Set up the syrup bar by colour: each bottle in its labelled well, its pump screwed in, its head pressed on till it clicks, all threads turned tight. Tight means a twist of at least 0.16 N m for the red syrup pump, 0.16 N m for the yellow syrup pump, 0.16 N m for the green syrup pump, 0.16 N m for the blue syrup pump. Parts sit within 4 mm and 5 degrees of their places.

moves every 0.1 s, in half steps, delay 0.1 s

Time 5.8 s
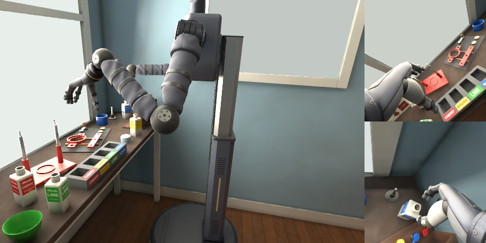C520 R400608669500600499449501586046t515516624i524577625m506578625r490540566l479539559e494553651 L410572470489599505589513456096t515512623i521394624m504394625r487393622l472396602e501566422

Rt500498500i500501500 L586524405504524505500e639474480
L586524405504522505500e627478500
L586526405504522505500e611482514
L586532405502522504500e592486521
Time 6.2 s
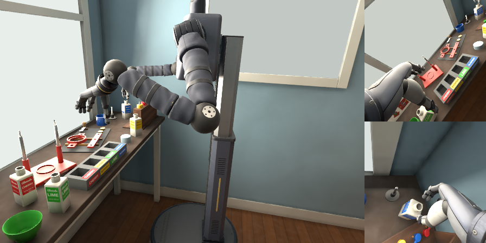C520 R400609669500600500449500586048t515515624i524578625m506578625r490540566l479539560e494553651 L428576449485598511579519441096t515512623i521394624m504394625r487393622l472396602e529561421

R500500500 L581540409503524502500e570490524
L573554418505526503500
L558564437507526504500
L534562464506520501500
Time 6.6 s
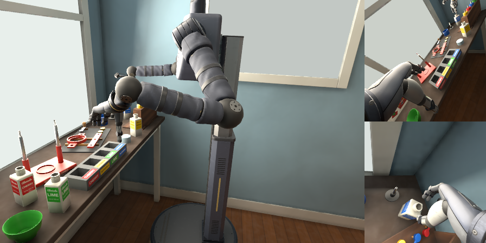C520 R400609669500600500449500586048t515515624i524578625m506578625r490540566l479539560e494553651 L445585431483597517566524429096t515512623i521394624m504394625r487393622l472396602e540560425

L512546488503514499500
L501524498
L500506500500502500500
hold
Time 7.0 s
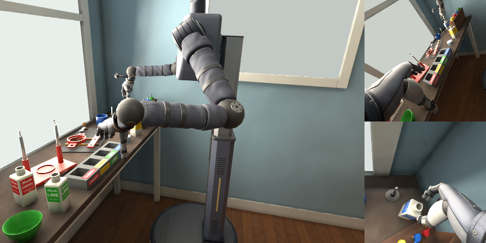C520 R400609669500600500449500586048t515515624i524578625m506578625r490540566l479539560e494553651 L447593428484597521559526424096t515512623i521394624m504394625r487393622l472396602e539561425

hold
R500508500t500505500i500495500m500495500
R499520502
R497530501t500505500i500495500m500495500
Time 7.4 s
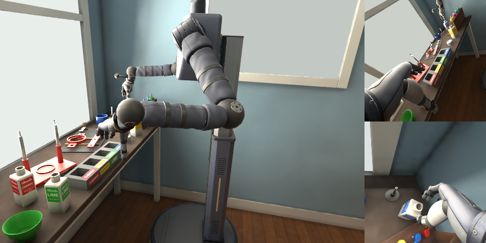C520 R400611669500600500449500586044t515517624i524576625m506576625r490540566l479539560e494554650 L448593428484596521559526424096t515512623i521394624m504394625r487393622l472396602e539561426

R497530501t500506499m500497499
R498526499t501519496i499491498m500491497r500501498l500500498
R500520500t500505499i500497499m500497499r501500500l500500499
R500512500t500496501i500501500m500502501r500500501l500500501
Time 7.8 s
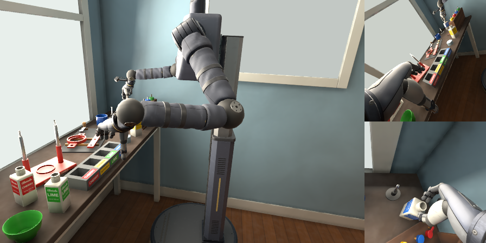C520 R399617670500600500449500586023t516530623i523568624m506568623r490540565l479539558e493556648 L448593428484596521559526424096t515512623i521394624m504394625r487393622l472396602e539561426

Rt499490502i500505501l500500501
Ri500503501
Rt500498500
Rt500505500i500496500m500496500
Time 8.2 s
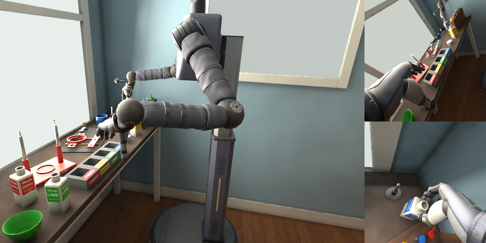C520 R399618670500600500449500586036t515521624i523572625m506572625r490540566l479539560e493556648 L448593428484596521559526424096t515512623i521394624m504394625r487393622l472396602e539561426

Rt500506500i500489500m500489500
Ri500493500m500490500
Rt500504500i500495500m500495500
Rt500501500
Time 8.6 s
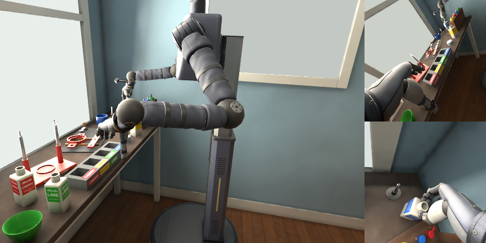C520 R399618670500600500449500586023t515526625i524564626m507564626r490540566l479539560e493556648 L448593428484596521559526424096t515512623i521394624m504394625r487393622l472396602e539561426

Rt501510497i499495498m500497498r500500498l500500499
Rt502518494i499491497m499492496r500500497l501500497
Rt502519494i499491497m499491496
R500498500t501514496i499493498m500493497r500500497l501501497
R500488500r500500497l501501497
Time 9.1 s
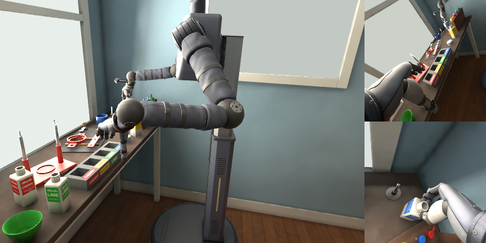C520 R400618670500600500449500586020t515529624i524563625m506563625r490540563l479539557e493556648 L448593428484596521559526424096t515512623i521394624m504394625r487393622l472396602e539561426

R500472500
R500456500r500500497l500500498
R500448500
R500454500r500501497l500500498
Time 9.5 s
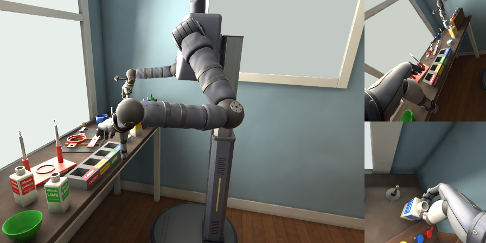C520 R399611670500600500449500586020t515528624i524563625m507563625r490540560l479540554e494554650 L448593428484596521559526424096t515512623i521394624m504394625r487393622l472396602e539561426

R500468500t501514496i499492498l500501498
R500484500t502517495i499491497m499492497r500501498
R500494500t502519494i498490497m499491497r500501498l500501499
Rt502520494i498489497l500501499
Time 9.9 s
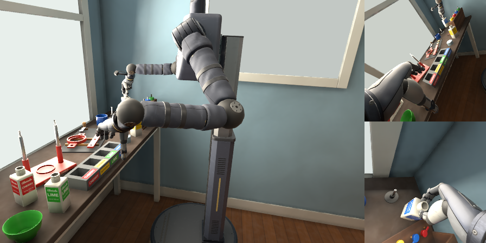C520 R399605669500600500449500586020t515528624i524563625m506563625r490541557l478541552e494552651 L448593428484596521559526424096t515512623i521394624m504394625r487393622l472396602e539561426

Rt502521493m500490496r500501499
R500496500r499502499
R500478496500496500500
R502458485502492501500
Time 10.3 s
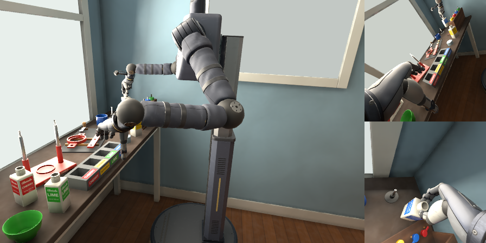C520 R399604669500600500449500586019t515529624i524563625m507563625r490543556l478542551e494552652 L448593428484596521559526424096t515512623i521394624m504394625r487393622l472396602e539561426

R505440454500488500500
R508434418500484500500t502514496i499492497m499493497e504484512
R510442391500484500500t502515496i499491497m499492497e496494502
R511458378501484498500t502517495i498490497m499491497e487510490
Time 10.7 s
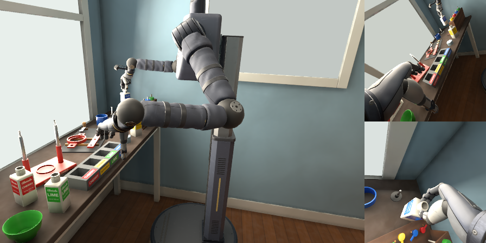C520 R401592657499600500440499580020t515529624i524563625m506563625r490543556l478542551e495549654 L448593429484597521559526424096t515512623i521394624m504394625r487393622l472396602e539560426

R510468372501484498500t502520494i498489497m500490496e478520479
R510474370498484499500t503521493e470524472
R511480368498484499500i498489496e465528465
R512486369500484500500e461530457
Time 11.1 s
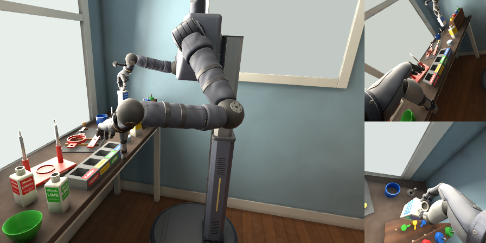C520 R403585630500600501431499573019t515528624i524563625m507563625r490543556l478542551e489554648 L447593428484597521559526424096t515512623i521394624m504394625r487393622l472396602e539561426

R512488369500484500500e456532449
R512492369500484500500e454532441
R511494368500486500500e451530435
R510496370498486499500e450526429
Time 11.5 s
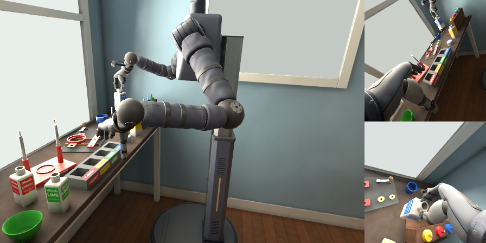C520 R406583601499600501423498564019t515528624i524563625m507563625r490543556l478542551e479561636 L448593428484597521559526424096t515512623i521394624m504394625r487393622l472396602e539561426

R512500369498486499500t502519495i499490497e451526423
R512504369500486500500t503521494i498489497e456522419
R511508371500484500500t502514496i499492497m499493497 L500500500
R511512371500484500500t502517495i498491497m499492497
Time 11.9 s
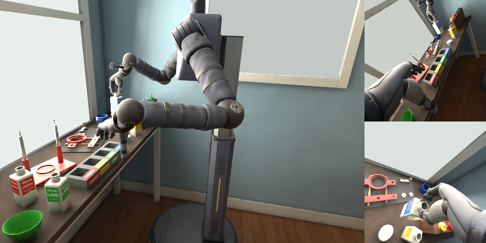C520 R408583573499600501417499556019t515528624i524563625m507563625r490543556l478542551e470566619 L447593428484597521559526424096t515512623i521394624m504394625r487393622l472396602e539560426

R511516371500484500500t502515496i499492497m500493497
R511520371500482500500e473508413
R512528374498484499500t502517495i498491497m500492497e480506415
R510536380498486499500t502520494i498490497m499491496e490506417
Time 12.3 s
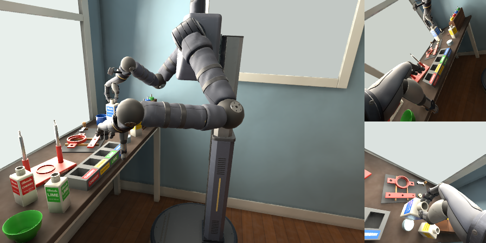C520 R411587544499600502411499545020t515528624i524563625m507563625r490543556l478542551e464568599 L447593428484597521559526424096t515512623i521394624m504394625r487393622l472396602e539561426

R510546400499486502500t503522493i498489497m499490496e500508432
R508554425499488502500e508508453
R506554456
R503546483
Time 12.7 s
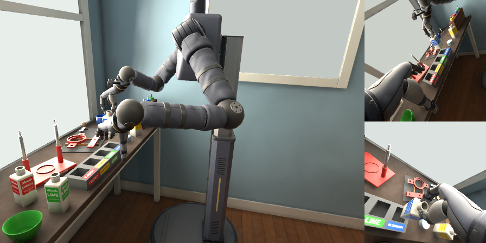C520 R412597524499600501407499537019t515528624i524563625m506562625r490543556l478542551e465570588 L447593428484596521559526424096t515512623i521394624m504394625r487393622l472396602e539561426

R501528498
Rt502514496i498492497m500494497
hold
hold
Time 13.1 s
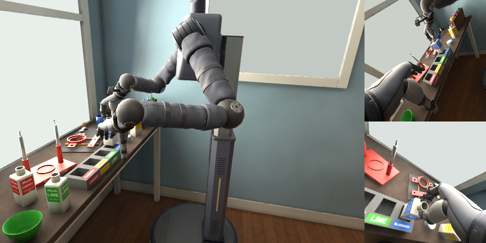C520 R412602523499600501407499537020t515528624i523563625m506563625r490543556l478542551e466571588 L447593428484597521559526424096t515512623i521394624m504394625r487393622l472396602e539561426

R502508501498498499500
R504516500
R503522502498500499500
R502526501
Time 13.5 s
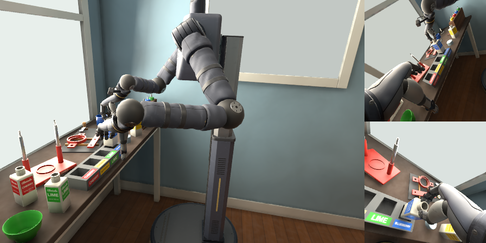C520 R413605523499600500407499536020t515528624i523563625m506563625r490543556l478542551e468572588 L447593428484596521559526424096t515512623i521394624m504394625r487393622l472396602e539561426

R500538500
R500546500
R500540500
R500528500
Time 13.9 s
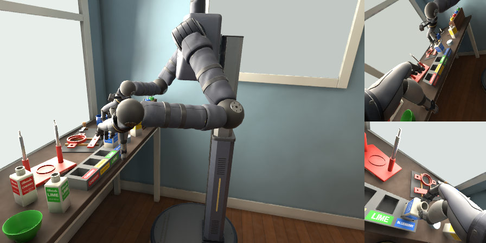C520 R413613523500600500407500536020t515528624i523563625m506563625r490543556l478542551e470573588 L447593428484596521559526424096t515512623i521394624m504394625r487393622l472396602e539561426

R500514500
Re495498504
Rt501516496m500493498
Rt501515496
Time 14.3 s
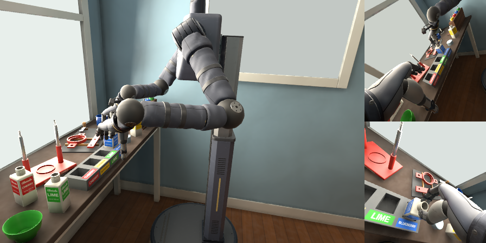C520 R413616523499600500407500536020t515528624i523563625m506563625r490543556l478542551e470573588 L448593428484596521559526424096t515512623i521394624m504394625r487393622l472396602e539561426

Rt501511497i499494498m500495498
Rt501504499i500498499m500498499
Rt501499500i500501500m500501500
Rt501498500i500502500m500502500
Rt500497500i500503500m500503500
Rt500496500i500504500m500504500
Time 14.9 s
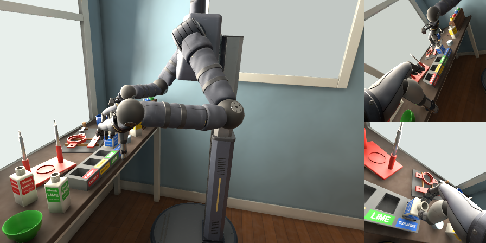C520 R413616523500600500407500536025t515526624i523566625m506565625r490543556l478542551e470573588 L447593428484596521559526424096t515512623i521394624m504394625r487393622l472396602e539561426

Rt500489500i500512500m500513500r500498504l501498502
Ri500511500r500499503l501497503
Rt500493500r500498507l500499504
Ri500503500r500500504l500499503
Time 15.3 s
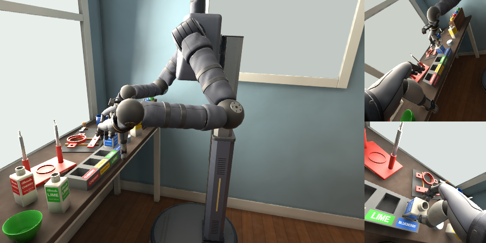C520 R413616523500600500407500536047t515516624i524577625m506578625r490541560l478539554e470573588 L447593428484596521559526424096t515512623i521394624m504394625r487393622l472396602e539561426

Rr500500503
Rr500500502l501500502
Rr500500502l501500502
Rr500500502
R500496500r500500502l500500502
R501478503
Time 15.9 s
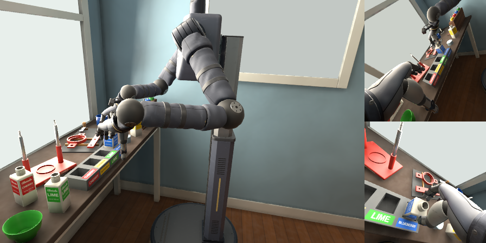C520 R413616523500600500407500536048t515515624i524578625m506578625r490541564l479539558e470573588 L447593428484596521559526424096t515512623i521394624m504394625r487393622l472396602e539561426

R504460509r500499501l500500502
R513462548500508500500
R526474588500518500500
R533486614500522500500e532508585
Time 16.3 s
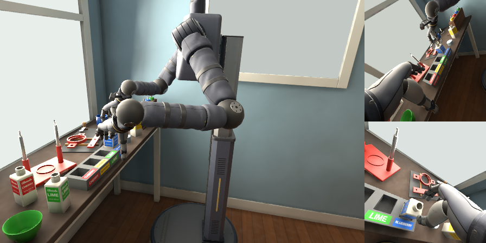C520 R415609530499600500408500540048t515515624i524578625m506578625r490540566l478539560e472574596 L447593428484596521559526424096t515512623i521394624m504394625r487393622l472396602e539561426

R536492621501520498500e537502593
R537492624501520498500e544498593
R537492623501522498500e550494591
R535492622501522498500e552488591
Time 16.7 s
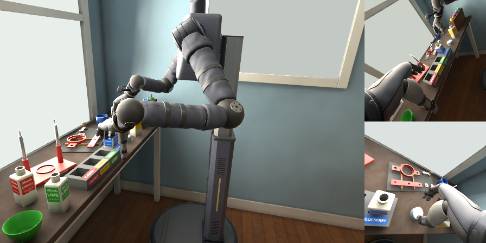C520 R423607556500600499416500554048t515515624i524578625m506578625r490540566l478539560e481574616 L447593429484596521559526424096t515512623i521394624m504394625r487393622l472396602e539561426

R536494621501520498500e554482587
R534498617503520499500e556474584
R531504606503518499500e554470576
R521516574500512500500
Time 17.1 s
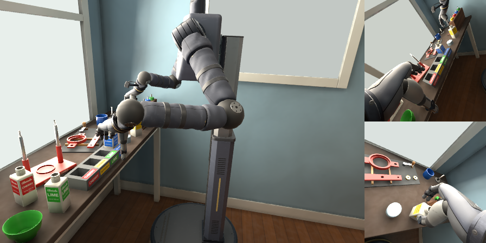C520 R430606582500600500425500566048t515515624i524578625m506578625r490540566l478539560e494569635 L447593428484596521559526424096t515512623i521394624m504394625r487393622l472396602e539561426

R511526540500508500500
R505518515
hold
hold
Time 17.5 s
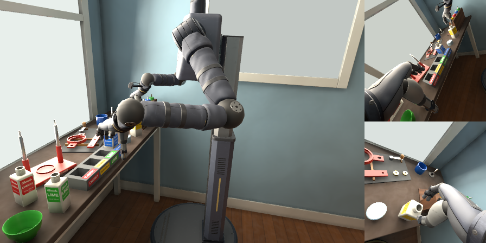C520 R433609590500600500428500570048t515515624i524578625m506578625r490540566l478539560e498567638 L447593428484596521559526424096t515512623i521394624m504394625r487393622l472396602e539561426

hold
R500510500t500504500i500496500m500496500
R500520500t500505500i500495500m500495500
R498528499t500505500
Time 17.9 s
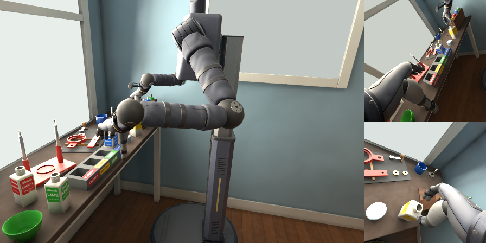C520 R433611590500600500428500570045t515517624i524576625m506576625r490540566l478539560e498568638 L448593428484596521559526424096t515512623i521394624m504394625r487393622l472396602e539561426

R498530499t500502500i500499500m500499500
R500528500t501508499i500496500m500496499r500500499l501500499
R502522501t500502500i500499500m500499500r501500500l501500500
Rt501510498i500495499m500495499r500500498l500500498
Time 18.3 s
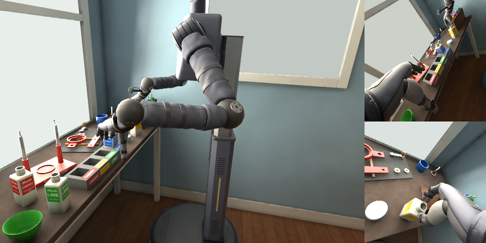C520 R432617590500600500428500570033t516524624i524571625m506572625r490540565l479539559e499569637 L447593428484596521559526424096t515512623i521394624m504394625r487393622l472396602e539561426

R500502500t499498501i500501500m500501501r500500501l500500501
hold
Rl500500501
Rt500503500i500497500m500496500
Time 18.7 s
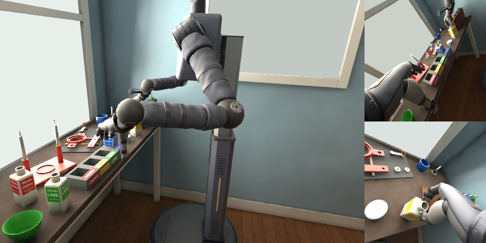C520 R432618590500600500428500570034t515523625i524572625m506572625r490540566l479539560e500569637 L447593428484596521559526424096t515512623i521394624m504394625r487393622l472396602e539561426

Rt500506500i500490500m500490500
R500500500t500506500m500495500
Rt500505500i500496500m500495500
Rt500504499m500498499
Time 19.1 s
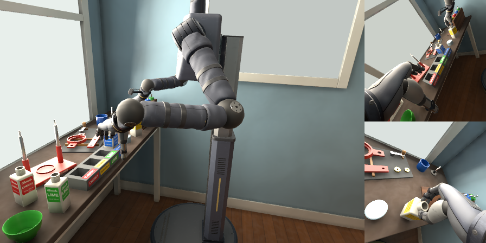C520 R432618590500600500428500570023t515527625i524564626m506566626r490540566l478539560e500569637 L447593428484596521559526424096t515512623i521394624m504394625r487393622l472396602e539561426

Rt501513496i499496498m500494497r500500498l501501498
Rt502521493i499491497m499490496r500500497
Rt502515495i499493498m500493497l501501497
R500496500i499492498m500492497r500500497
